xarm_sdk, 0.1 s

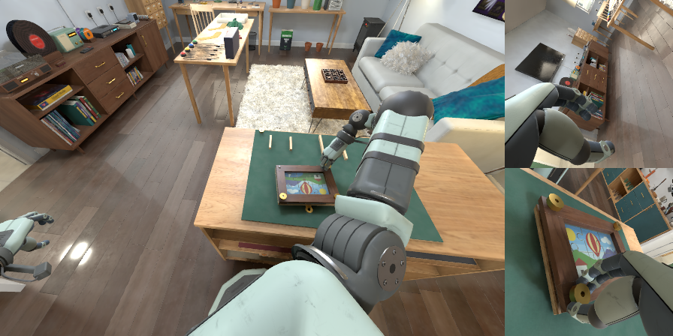R 301 -538 59, 0 0 -100, -3 100 0, 19, tips 13 22 104, 20 54 105, 5 54 105, -8 34 53. L 524 327 156, 41 10 -91, -89 27 -37, 39, tips 12 -13 105, 20 -65 105, 5 -65 105, -8 -34 55. Base. Head -34 52. Camera 116 -43 600, 51 -34 -79, -56 -83 0
right.set_servo_cartesian([301.3, -538.4, 58.7, -179.8, -0.3, -178.4])
right.set_gripper_position(205)
right.move_thumb(12.5, 21.8, 104.2)
right.move_index(20.4, 53.9, 105.4)
right.move_middle(5.3, 53.8, 104.7)
right.move_ring(-8.2, 34.1, 53.5)
left.set_servo_cartesian([524.4, 327.4, 155.8, -157.8, 11.6, -102.0])
left.set_gripper_position(415)
left.move_thumb(12.0, -12.9, 104.6)
left.move_index(20.3, -64.8, 105.1)
left.move_middle(5.1, -64.9, 105.5)
left.move_ring(-8.2, -34.1, 55.5)
base.move(0.0, 0.0, 0.0)
head.move(-33.7, 52.2)

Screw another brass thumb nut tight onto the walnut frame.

right.set_servo_cartesian([302.7, -538.2, 59.4, -179.8, -0.1, -202.6])
right.set_gripper_position(47)
right.move_thumb(13.7, 32.0, 102.1)
right.move_index(19.4, 48.5, 103.9)
right.move_middle(5.3, 51.4, 103.7)
right.move_ring(-8.2, 34.1, 52.2)
left.set_servo_cartesian([523.9, 327.6, 156.1, -157.7, 11.5, -102.0])
left.set_gripper_position(421)
left.move_thumb(12.1, -13.1, 104.6)
left.move_index(20.3, -64.4, 105.1)
left.move_middle(5.0, -65.1, 105.0)
left.move_ring(-8.2, -34.2, 55.6)
base.move(0.2, 0.1, 0.0)
